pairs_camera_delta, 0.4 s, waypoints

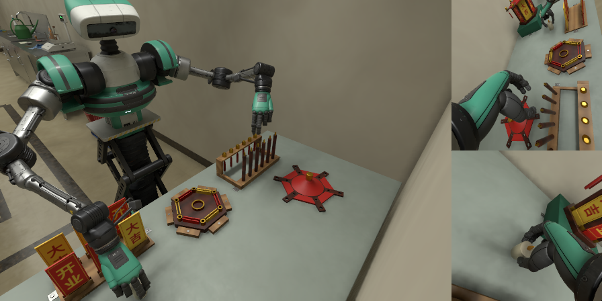R -234 351 632, 1 82 57, 73 38 -56, 34, tips 15 20 125, 24 69 126, 6 69 126, -10 40 67, -21 39 59. L 120 -88 938, 1 84 55, 13 -54 83, 40, tips 15 -19 124, 24 -74 125, 6 -74 125, -10 -40 66, -22 -39 60. Base. Camera 689, -1 -83 -55

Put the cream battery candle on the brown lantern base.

R: position x=+0 y=-5 z=-2 grip=-18 thumb thumb_x=+2 thumb_y=+22 thumb_z=-6 index index_x=-1 index_y=-10 index_z=-3 middle middle_x=+0 middle_y=-9 middle_z=-4 ring ring_x=+0 ring_y=+0 ring_z=-5 little little_x=+1 little_y=+1 little_z=-4 | L: position x=+0 y=+0 z=+0 grip=+1 thumb thumb_x=+0 thumb_y=+0 thumb_z=+0 index index_x=+0 index_y=+1 index_z=+0 middle middle_x=+0 middle_y=+0 middle_z=+0 ring ring_x=+0 ring_y=+0 ring_z=+0 little little_x=+0 little_y=+0 little_z=-1 | base forward=+0 left=+0 turn_left=+0.0
